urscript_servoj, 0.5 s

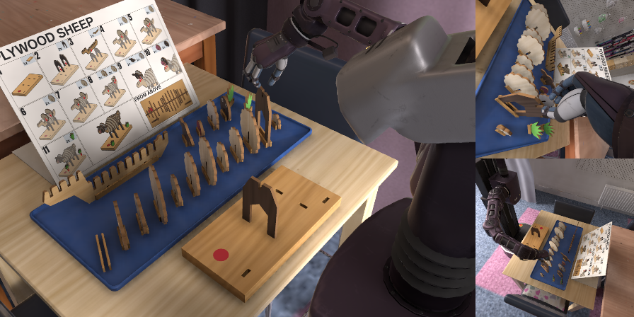R joints 96 65 -95 55 125 -65 -86, 564 -447 161, 30 -16 -94, 47 88 0, 17, tips 18 26 105, 18 55 105, 3 56 105, -8 34 55, -18 33 50. Torso joints 530. Base. Camera 13 277 712, 50 -58 -65, -75 -66 0
servoj([1.6802, 1.1401, -1.6626, 0.9528, 2.1748, -1.1427, -1.5039])
rq_move(201)
set_thumb([0.018, 0.026, 0.105])
set_index([0.018, 0.055, 0.105])
set_middle([0.003, 0.056, 0.105])
set_ring([-0.008, 0.034, 0.055])
set_little([-0.018, 0.033, 0.050])
set_torso([0.530])
set_base([0.000, 0.000, 0.0000])

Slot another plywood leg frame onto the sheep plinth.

servoj([1.6382, 1.1358, -1.7154, 0.9493, 2.2350, -1.0709, -1.5582])
rq_move(199)
set_thumb([0.012, 0.024, 0.105])
set_index([0.020, 0.054, 0.106])
set_middle([0.005, 0.054, 0.105])
set_ring([-0.008, 0.034, 0.056])
